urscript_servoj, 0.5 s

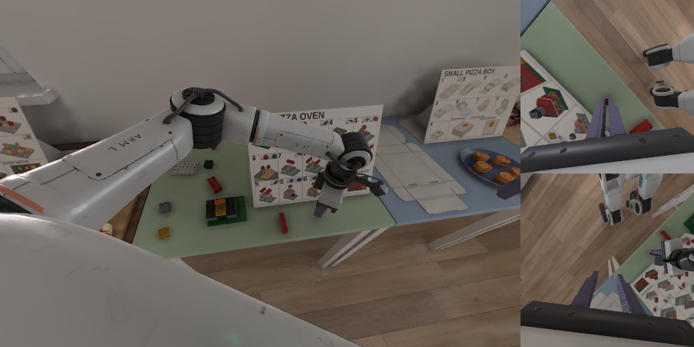R joints 130 60 -106 106 -66 103 -106, 400 -301 317, 0 0 -100, 46 89 0, 44. L joints 85 -1 -103 74 -92 76 -21, 454 -59 34, 1 0 -100, -99 10 -1, 8. Torso joints 309. Base. Head 20 50. Camera 142 26 534, 60 22 -77, 34 -94 0
servoj([2.2733, 1.0404, -1.8489, 1.8525, -1.1441, 1.7940, -1.8517]) # right
rq_move(166) # right
servoj([1.4849, -0.0090, -1.7899, 1.2931, -1.6023, 1.3346, -0.3587]) # left
rq_move(239) # left
set_torso([0.309])
set_base([0.000, 0.000, 0.0000])
set_head([0.3505, 0.8717])

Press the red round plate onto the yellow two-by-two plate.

servoj([2.2770, 1.0372, -1.8463, 1.8473, -1.1404, 1.7997, -1.8522]) # right
servoj([1.5885, 0.3546, -1.8209, 1.7658, -1.6040, 1.3261, -0.0331]) # left
rq_move(255) # left
set_torso([0.306])
set_base([0.000, 0.000, 0.0004])
